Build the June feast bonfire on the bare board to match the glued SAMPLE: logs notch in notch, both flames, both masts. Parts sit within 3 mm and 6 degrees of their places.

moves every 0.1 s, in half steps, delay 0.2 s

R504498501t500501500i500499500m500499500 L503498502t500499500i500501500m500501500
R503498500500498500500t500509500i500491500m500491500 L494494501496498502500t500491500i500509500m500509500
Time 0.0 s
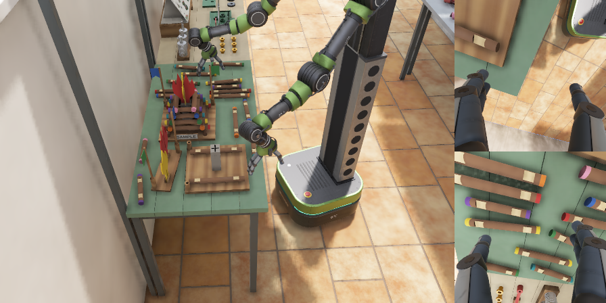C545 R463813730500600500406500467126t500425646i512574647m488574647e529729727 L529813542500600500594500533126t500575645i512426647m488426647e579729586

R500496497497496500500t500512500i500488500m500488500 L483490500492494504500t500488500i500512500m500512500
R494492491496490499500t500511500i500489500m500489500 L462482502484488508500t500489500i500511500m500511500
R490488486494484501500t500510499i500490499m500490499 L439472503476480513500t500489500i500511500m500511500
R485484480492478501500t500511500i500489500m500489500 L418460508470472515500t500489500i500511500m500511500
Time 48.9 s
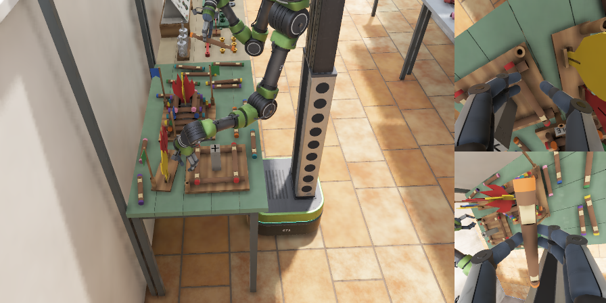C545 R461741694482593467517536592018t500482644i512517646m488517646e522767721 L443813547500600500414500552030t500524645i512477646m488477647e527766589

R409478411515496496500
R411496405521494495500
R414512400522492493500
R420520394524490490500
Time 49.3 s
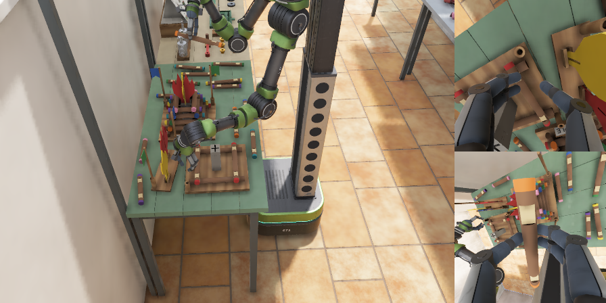C545 R445733680487594470514532594018t500482644i512517646m488517646e501758716 L443813547500600500414500552030t500524645i512477646m488477647e527766589

R426526391525488489500
R435528385528484485500
R444530382529482484500
R456530378528480481500
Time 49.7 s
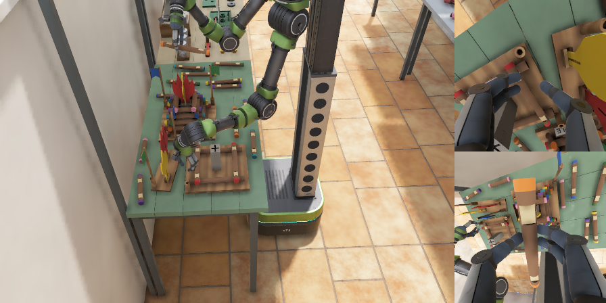C545 R430735662495598483510517598018t500482644i512517646m488517646e490749702 L443813547500600500414500552030t500524645i512477646m488477647e528766589

R469532378526480481500
R488534376516486487500
R502536376t500519492i500483493m500482492
R521538380
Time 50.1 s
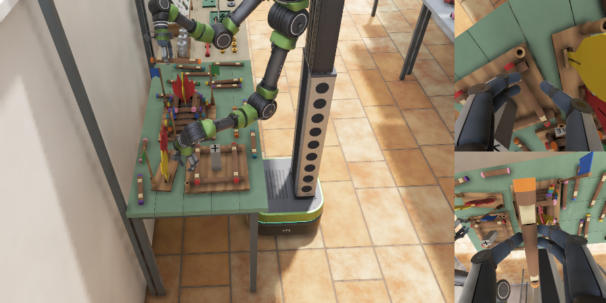C545 R422740641508600501499499600018t500482644i512517646m488517646e481735687 L443813547500600500414500552030t500524645i512477646m488477647e528766589

R538538385
R558540391
R576540400
R590544414
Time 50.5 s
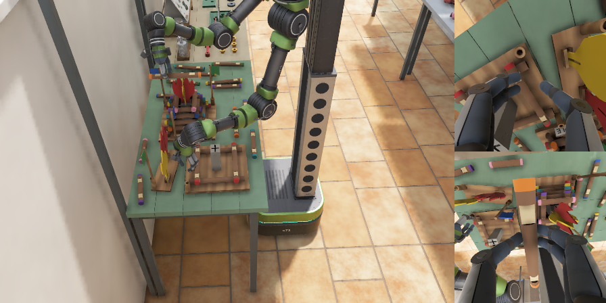C545 R425747616511599505496496600018t500482644i512517646m488517646e484730673 L443813547500600500414500552030t500524645i512477646m488477647e528766589

R599548426
R600562439
R596574448
R585590460
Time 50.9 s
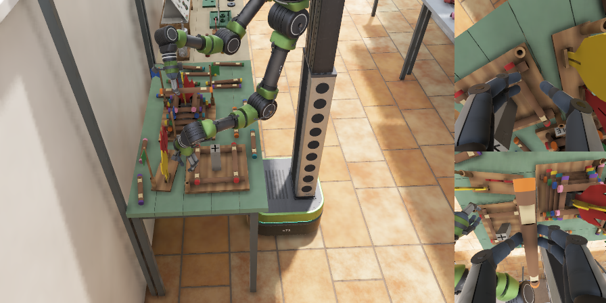C545 R438754602510599504496496600018t500482644i512517646m488517646e492734669 L443813547500600500414500552030t500524645i512477646m488477647e528766589

R575602467
R563612474
R552618478
R540624485
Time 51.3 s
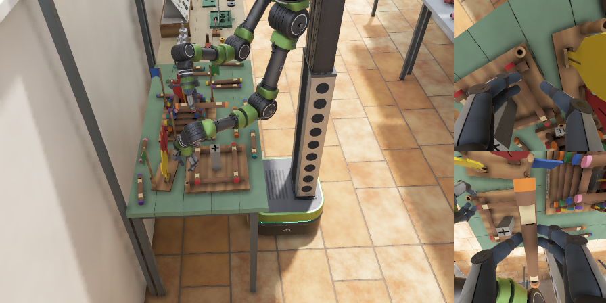C545 R455772593510599504496496600018t500482644i512517646m488517646e505745669 L443813547500600500414500552030t500524645i512477646m488477647e528766589

R533628489
R526630494
R520628497
R513620499
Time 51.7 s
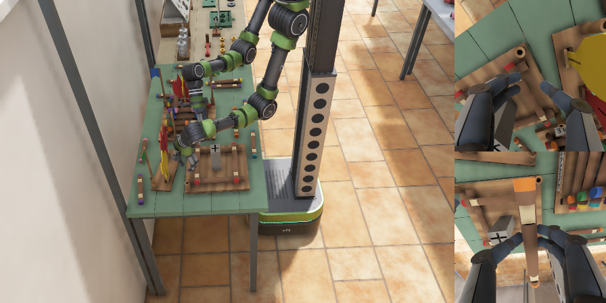C545 R461791590510599504496496600018t500482644i512517646m488517646e510749671 L443813547500600500414500552030t500524645i512477646m488477647e528766589

R507608500
R506584502
R503560502
R503530502
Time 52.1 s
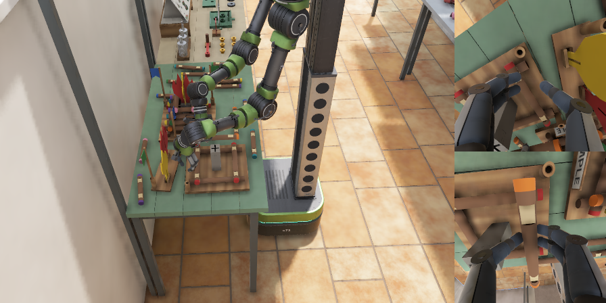C545 R464813589510599505496496600018t500482644i512517646m488517646e512750671 L443813547500600500414500552030t500524645i512477646m488477647e528766589

hold
hold
R502498501500498500500
hold
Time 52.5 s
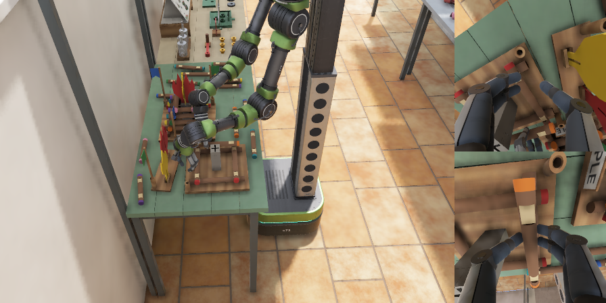C545 R464822589510599504496496600018t500482644i512517646m488517646e511750671 L443813547500600500414500552030t500524645i512477646m488477647e528766589

hold
hold
R502498504
hold
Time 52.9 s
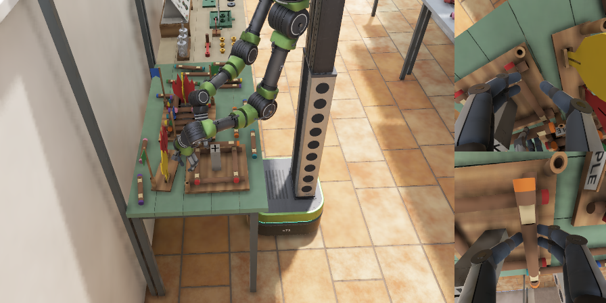C545 R464822589510599504495496600018t500482644i512517646m488517646e511749670 L443813547500600500414500552030t500524645i512477646m488477647e528766589

hold
hold
R503508500
R504518498500500497500
R506524499
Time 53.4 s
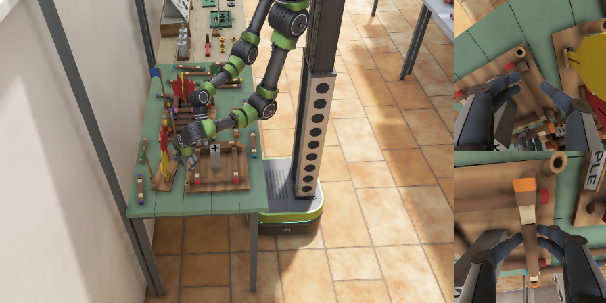C545 R464822589510599504495496600018t500482644i512517646m488517646e511749670 L443813547500600500414500552030t500524645i512477646m488477647e528766589

R504524501t500515495i500487495m500486495
R503520502t500505499i500495499m500495499
R502516501t500499500i500501500m500501500 L504498505
Rt500498500i500502500m500502500 L508498516
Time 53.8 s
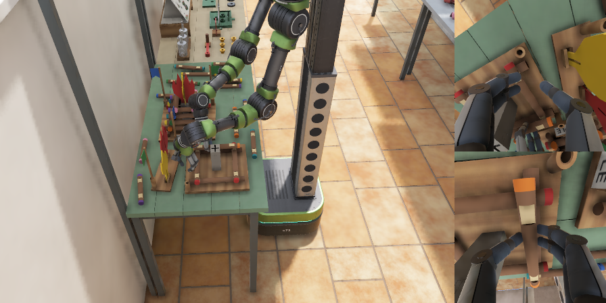C545 R464826588512599504495496600018t500481644i512517646m488517646e510748669 L443813547500600500414500552030t500524645i512477646m488477647e528766589

R502500501t500498500i500503500m500503500 L518498530500504500500
R502486504 L526500546500522500500
R504468505 L533500558500544500500
R506442509i500502500m500503500 L535500564500564500500
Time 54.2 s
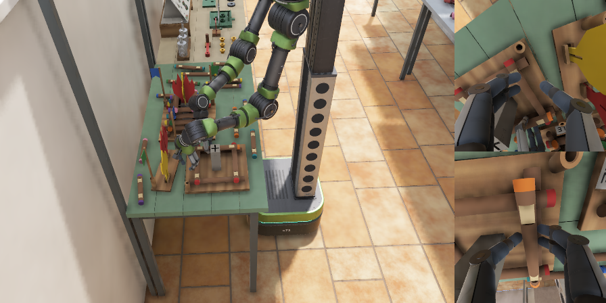C545 R464828588512599504495496600024t500479645i512520646m488519647e509747668 L444814550500600500415500553030t500524645i512477646m488477647e529766590

R511420520500498500500t500499500i500502500 L537500565498578499500
R524414546500488500500t500498500i500502500 L536500563498584499500
R537420573502476501500 L534500559497584500500
R548440598502464501500i500501500 L534500559493582507500
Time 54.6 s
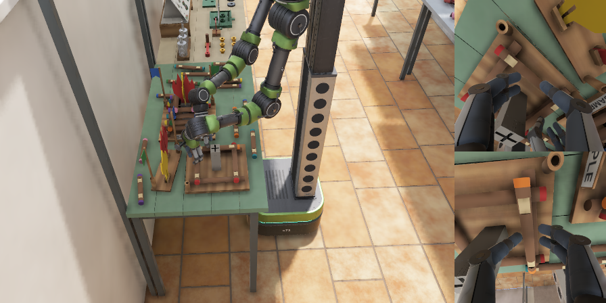C545 R465817590511599504495497600027t500478645i512522646m488522647e512750671 L450814560500600499442501581030t500524645i512477646m488477647e532768594

R556458611502456501500 L536500560486578517500
R560476619502450501500 L536502560477574525500
R562488620502446501500t500499501 L535502557474572530500
R562498620502442501500 L533502553469574530500
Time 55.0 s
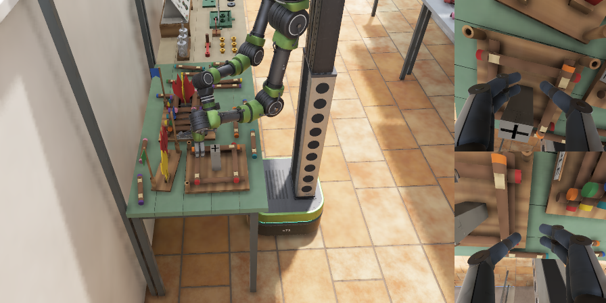C545 R473807607509599506474496596029t500476645i512523646m488523647e519759683 L456814570492600494487505599030t500524645i512477646m488477647e536769598

R562504620502440501500 L531502549469574527500
R560508619502436501500 L528502544467576523500
R559512621498436503500 L524502542466576517500
R554514624491442513500 L524502539466578513500
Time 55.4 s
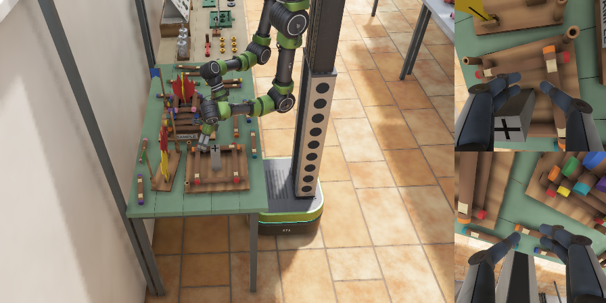C545 R483807628504600509443495582030t500475646i512523646m488523647e529766696 L461815579470594484529525592030t500524645i512477646m488477647e549771606

R552516628482448522500 L523502536466578510500
R547516631480450532500 L524500535467578506500
R541516632482450539500 L523500533466578503500
R529514631489444544500 L521500532468580500500
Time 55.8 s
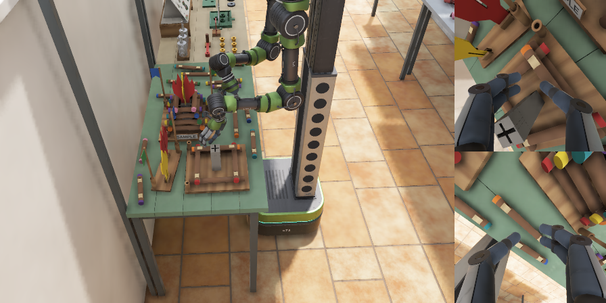C545 R492809649493600501419493558030t500475646i512523646m488523647e543770712 L464815586454587483564545562030t500524645i512477646m488477647e560770609

R520514627498438545500 L520502531468580497500
R510514620509432543500 L518502530470580494500
R503514613517430542500 L518502530470580491500
R495512604525430537500 L516502529470580486500
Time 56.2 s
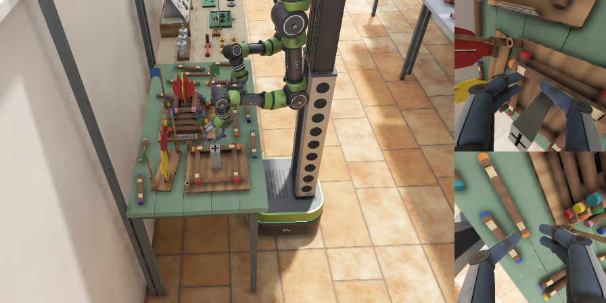C545 R496812672469594487408473528030t500475646i512523646m488523647e566768729 L468815592448585490583553516030t500524645i512477646m488477647e566770610

R489512598530430534500 L517502532472580485500
R483512593536428525500 L517502532474580481500
R475512590540428519500 L517502534476578478500
R467512592544428507500 L519502536477578477500
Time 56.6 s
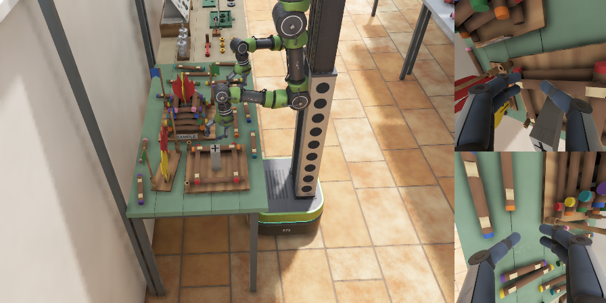C545 R494814692454587483416451477030t500475646i512523646m488523647e583763733 L471816598454589501581543459030t500524645i512477646m488477647e568769607

R460512594545430495500 L518502537479578475500
R448512601544432482500 L519502538481580472500
R441512608541436473500 L520502541482578470500
R431512611533444464500 L521504542484578467500
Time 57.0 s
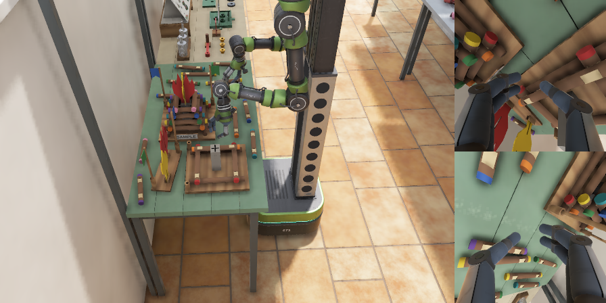C545 R489815706459590485433460438030t500475646i512523646m488523647e584763728 L474817604467594507560526425030t500524645i512477646m488477647e567769606

R426514612523450460500 L522504545487578466500
R421514611515456462500 L524506546491580471500
R422514614508458469500 L524506549493582478500
R422514614504456481500 L525506547496582488500
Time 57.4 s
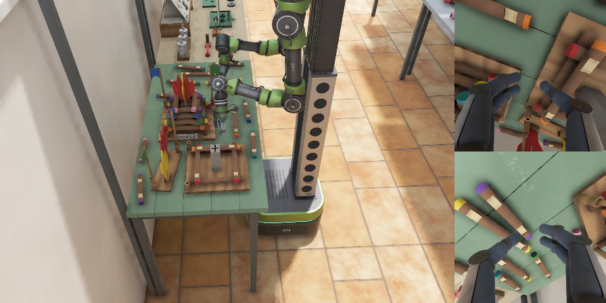C545 R478818726483598491454485413030t500475646i512523646m488523647e568769718 L478817611491599508521510403030t500524645i512477646m488477647e564770604

R424516613501454491500 L526504546499584494500
R427520610502454497500 L528504544501584498500
R428524608501460498500 L529506545503586500500
R433528597502470501500 L528508547503586500500
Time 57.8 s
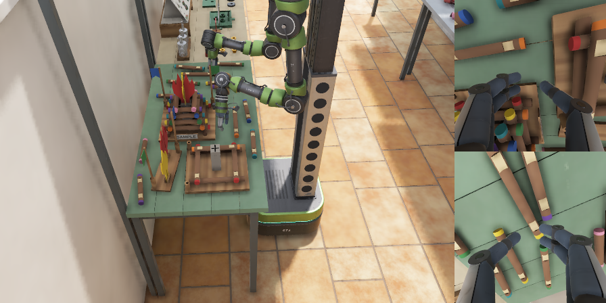C545 R464822747499600490480490402030t500475646i512523646m488523647e546771718 L483819621503600507465507406030t500524645i512477646m488477647e567769600

R442530582502482501500 L526508546503582500500
R461524551 L520506531503556500500
hold
hold
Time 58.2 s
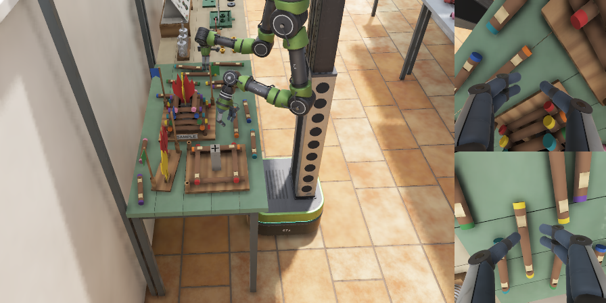C545 R455826761501600490494490401030t500475646i512523646m488523647e536770721 L487820628507600505428509431030t500524645i512477646m488477647e571768596

hold
hold
L503500500500500500500
hold
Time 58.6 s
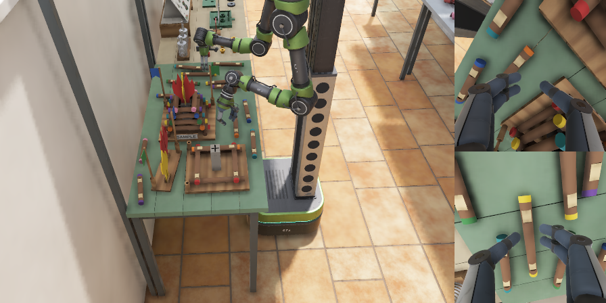C545 R453827763500600491494491401030t500475646i512523646m488523647e534769722 L488820629507600506424509436030t500524645i512477646m488477647e573768595

hold
R500498497
hold
hold
hold
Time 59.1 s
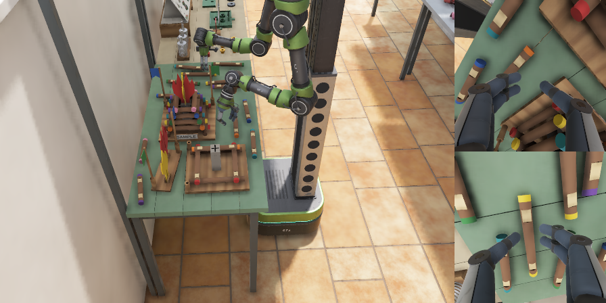C545 R453827763500600491494491401030t500475646i512523646m488523647e534769722 L488820629507600506424509436030t500524645i512477646m488477647e573768595

R500512503499500502500 L510504517502530501500
R498524506 L521508537502558501500
R500524507 L532514552501580498500
L534518559501582498500
